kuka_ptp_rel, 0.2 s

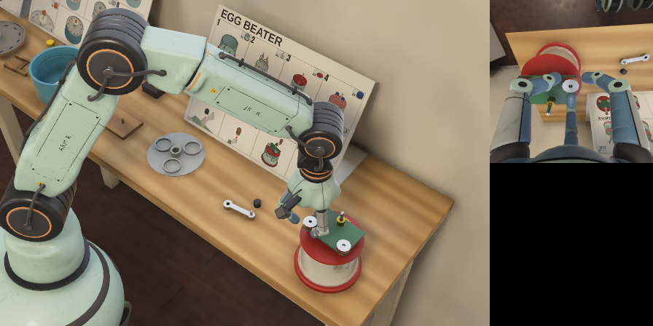R joints 54 19 96 9 60 -115, 288 -393 144, 0 0 -100, 55 84 0, 38, tips 0 -27 147, 23 13 146, -23 13 146. Torso joints 249. Base. Camera -356 -758 1170, 50 41 -76, 63 -78 0

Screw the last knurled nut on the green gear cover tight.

PTP_REL {A1 0.03, A2 0.06, A3 -0.10, A4 0.06, A5 0.15, A6 -22.44}
GRIP(37.4)
